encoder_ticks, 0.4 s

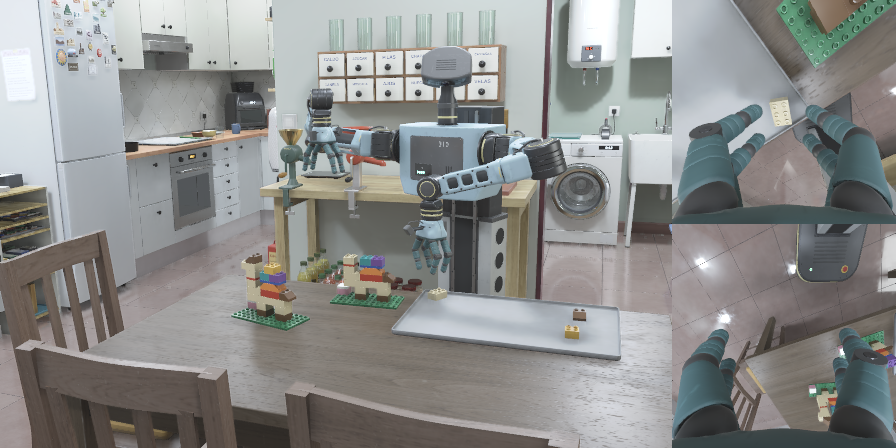R joints 97 89 -61 133 117 -116 -39, 291 -319 334, 0 0 -100, 0 100 0, 112, tips 19 -66 131, 19 66 131, -19 66 131, -19 -66 131. L joints 96 51 -111 126 -97 75 -31, 366 155 99, 1 0 -100, -30 -95 -1, 44, tips 19 30 131, 19 -30 131, -19 -30 131, -19 30 131. Torso joints 655. Camera 1879 1183 609, -72 -66 -21, -67 74 -2
3153,3056,1359,3559,3378,731,1599,112,19,-66,131,19,66,131,-19,66,131,-19,-66,131,3141,2624,785,3486,940,2898,1693,44,19,30,131,19,-30,131,-19,-30,131,-19,30,131,655

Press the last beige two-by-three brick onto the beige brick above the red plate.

3152,3055,1358,3559,3377,731,1600,112,19,-66,131,19,66,131,-19,66,131,-19,-66,131,3089,2657,747,3504,859,2859,1816,44,19,30,131,19,-30,131,-19,-29,131,-19,29,131,655
